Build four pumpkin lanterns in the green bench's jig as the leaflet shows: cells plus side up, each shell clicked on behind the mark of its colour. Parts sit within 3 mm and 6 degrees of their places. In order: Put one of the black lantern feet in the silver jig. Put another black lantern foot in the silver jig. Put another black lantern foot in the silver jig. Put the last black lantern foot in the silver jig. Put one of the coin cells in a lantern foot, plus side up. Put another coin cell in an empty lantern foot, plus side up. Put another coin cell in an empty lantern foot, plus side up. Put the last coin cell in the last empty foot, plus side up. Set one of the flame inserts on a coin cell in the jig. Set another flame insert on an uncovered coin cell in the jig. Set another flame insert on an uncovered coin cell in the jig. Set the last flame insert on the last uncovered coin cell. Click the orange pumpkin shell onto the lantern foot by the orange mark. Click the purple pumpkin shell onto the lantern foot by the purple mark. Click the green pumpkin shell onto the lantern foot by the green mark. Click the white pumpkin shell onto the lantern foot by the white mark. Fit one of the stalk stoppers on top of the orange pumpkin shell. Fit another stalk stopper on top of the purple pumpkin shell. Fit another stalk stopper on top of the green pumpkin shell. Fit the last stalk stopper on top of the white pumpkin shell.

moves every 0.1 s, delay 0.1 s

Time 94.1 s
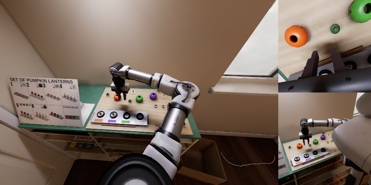C542 R473621370500600499597500477030e548568323

R524501549
R523503548
R522506545
R517508537
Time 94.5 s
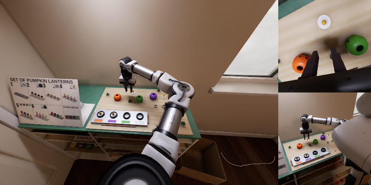C542 R482622390500600499597500476030e543570327

R511511525
R505510513
R503506505
hold
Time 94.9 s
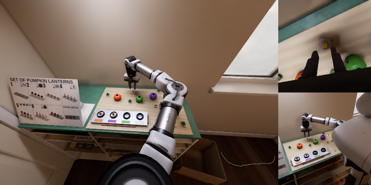C542 R486626399500600499597500476030e540572328

hold
hold
R499506500
R499512499
